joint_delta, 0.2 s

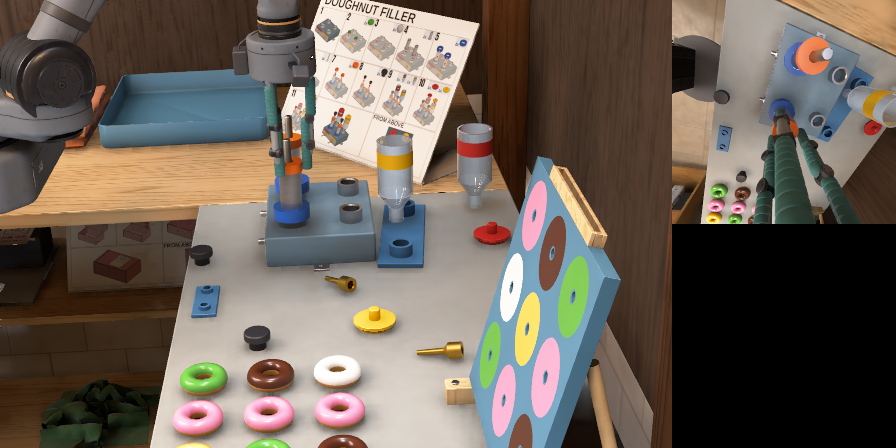R joints 28 -59 28 109 -13 50 -133, 501 110 153, 0 0 -100, 49 87 1, 39. Torso joints 802. Camera 552 -1496 764, 1 91 -41, 100 -3 -4

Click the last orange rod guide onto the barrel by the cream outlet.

R496501498497491509505511
